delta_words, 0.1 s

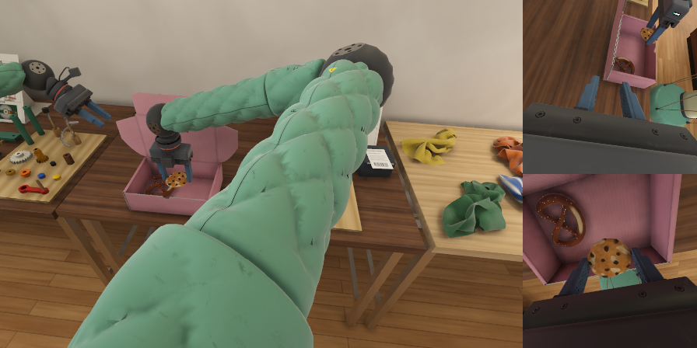R -245 622 647, 0 100 0, 100 0 -8, 68. L -500 518 800, 75 66 -8, -9 -2 -100, 35. Base. Camera 1528, 2 68 73, 100 -3 0

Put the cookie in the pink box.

R down 29 tipaway 0 close 2 L right 0
